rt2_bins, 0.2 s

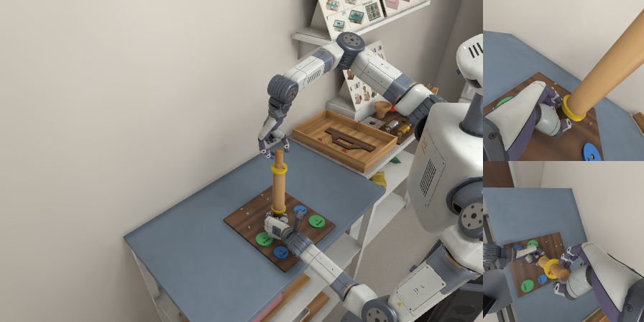R 531 -145 363, -44 -1 -90, 90 0 -44, 37, tips 15 21 124, 24 73 125, 6 73 125, -10 40 66, -22 39 59. L 531 -139 67, -6 -92 -38, -100 7 0, 11, tips 15 -27 124, 16 -61 125, 7 -45 63, -10 -42 56, -22 -41 51. Base. Camera 480 733 1009, 16 -77 -61, -99 -16 -5

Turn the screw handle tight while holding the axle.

0 128 128 128 129 128 221 157 128 128 128 128 128 128 128 128 128 128 128 128 128 128 128 128 128 128 128 128 128 255 128 128 128 128 128 128 128 128 128 128 128 128 128 128 128 128 128 128
